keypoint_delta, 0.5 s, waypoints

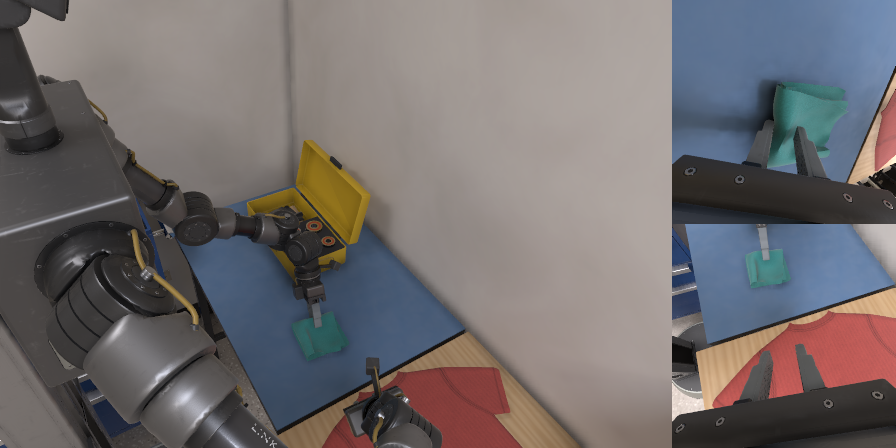R 90 916 518, -9 79 61, 92 -17 36, 30. L -25 1051 833, 16 91 -39, 33 -42 -85, 27. Base. Camera 1072, 2 65 76, 100 -3 0

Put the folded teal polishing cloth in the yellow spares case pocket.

R500500500 L492508521512474470515487463
